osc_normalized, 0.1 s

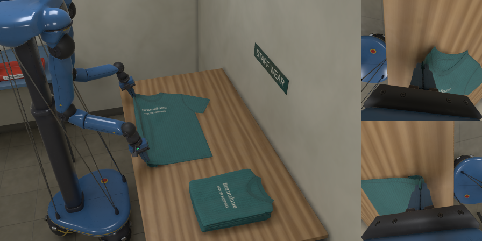R 374 -316 51, 31 0 -95, -95 0 -31, 5. L 375 308 51, 31 -1 -95, 95 0 31, 7. Base. Camera 301 -1732 1389, 15 78 -61, 98 -21 -3

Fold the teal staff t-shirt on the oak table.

[-0.035, -0.001, -0.029, 0.000, 0.000, 0.000, 0.85, -0.031, -0.003, -0.027, 0.000, 0.000, 0.000, 0.84, 0.000, 0.000, 0.000]
